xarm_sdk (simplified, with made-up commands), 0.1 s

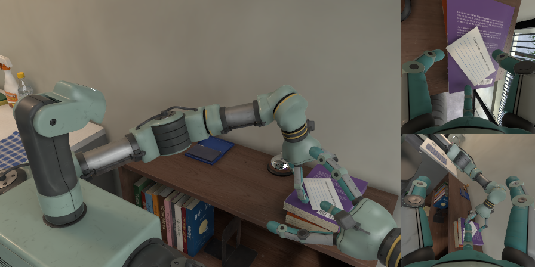R 286 -317 265, 35 93 -7, 90 -31 32, 142, tips 0 -82 147, 71 41 147, -71 41 147. L 566 -252 88, 20 -31 -93, 50 -78 37, 101, tips 0 58 147, 50 -29 147, -52 -31 147. Camera -229 -449 689, 71 49 -51, 56 -83 -2
right.set_servo_cartesian([286.4, -317.1, 264.7, 102.2, -70.9, 148.0])
right.set_gripper_position(850)
right.move_thumb(0.0, -81.8, 146.7)
right.move_index(70.7, 40.8, 146.7)
right.move_middle(-70.7, 40.8, 146.7)
left.set_servo_cartesian([566.2, -251.5, 87.5, 158.1, -0.2, 32.6])
left.set_gripper_position(606)
left.move_thumb(0.0, 57.6, 147.0)
left.move_index(49.6, -28.9, 147.0)
left.move_middle(-52.4, -31.1, 146.6)

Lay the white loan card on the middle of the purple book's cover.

right.set_servo_cartesian([286.1, -317.4, 264.8, 102.2, -70.8, 147.9])
left.set_servo_cartesian([584.3, -225.4, 114.2, 156.3, -0.9, 39.1])
left.set_gripper_position(612)
left.move_thumb(0.0, 57.9, 147.2)
left.move_index(50.5, -29.3, 147.0)
left.move_middle(-51.4, -30.1, 146.7)
